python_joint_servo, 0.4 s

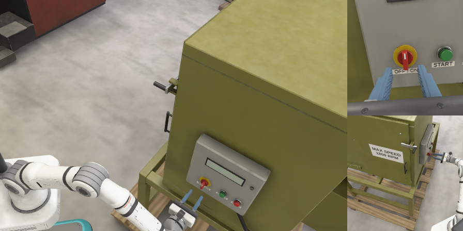R joints 32 52 83 100 80 44, 751 -180 1140, 72 70 0, 70 -72 1, 40. Torso joints 588. Camera 413 -728 2291, 22 64 -73, 97 -21 11
arm.servo_j([0.564, 0.909, 1.442, 1.740, 1.404, 0.770])
arm.gripper.move(0.040)
torso.move(0.588)

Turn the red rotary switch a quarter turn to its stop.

arm.servo_j([0.544, 0.917, 1.426, 1.750, 1.389, 0.777])
